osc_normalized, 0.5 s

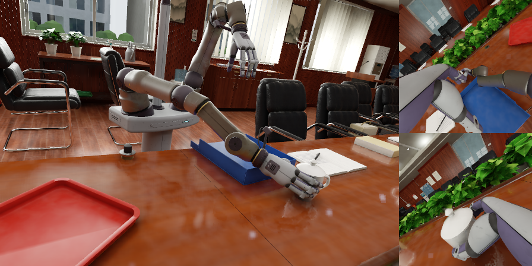R 885 -69 63, 48 80 -37, 86 -52 1, 73, tips 16 6 137, 27 96 138, 6 95 138, -16 92 134. L 505 -32 338, 0 0 -100, -93 38 0, 106, tips 17 12 136, 28 -115 137, 6 -116 138, -18 -116 134. Camera 1128 -859 421, -64 69 -33, 69 71 14

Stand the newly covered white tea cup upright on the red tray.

[-0.027, -0.079, 0.242, 0.001, -0.008, 0.012, -0.09, 0.006, 0.039, -0.011, 0.000, -0.041, -0.010, 0.000, -0.025, -0.007, 0.001, -0.013, 0.000, 0.000, 0.000, 0.000, 0.000, 0.000, 0.000, -1.00, 0.000, 0.000, 0.000, 0.000, 0.000, 0.000, 0.000, 0.000, 0.000, 0.000, 0.000, 0.000]
